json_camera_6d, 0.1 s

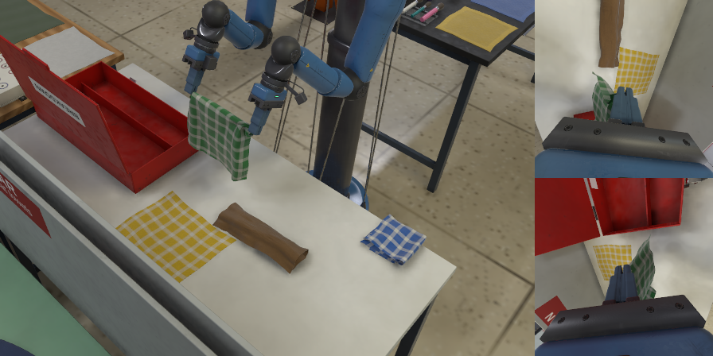R -221 -258 1627, -36 86 37, 57 -11 82, 2. L -33 -131 1511, -36 86 37, -57 11 -81, 2. Base. Camera 1305, 3 -69 -72
{"right": {"position": [-0.221, -0.258, 1.627], "rotation": [-0.742, -0.500, 0.447, 0.567, -0.112, 0.816], "gripper": 0.002}, "left": {"position": [-0.033, -0.131, 1.511], "rotation": [0.737, 0.501, -0.453, -0.574, 0.109, -0.812], "gripper": 0.002}, "base": [0.000, 0.000, 0.000]}

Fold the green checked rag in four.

{"right": {"position": [-0.234, -0.249, 1.620], "rotation": [-0.741, -0.501, 0.447, 0.567, -0.112, 0.816], "gripper": 0.000}, "left": {"position": [-0.041, -0.117, 1.502], "rotation": [0.738, 0.500, -0.452, -0.571, 0.106, -0.814], "gripper": 0.000}, "base": [0.000, 0.000, 0.000]}
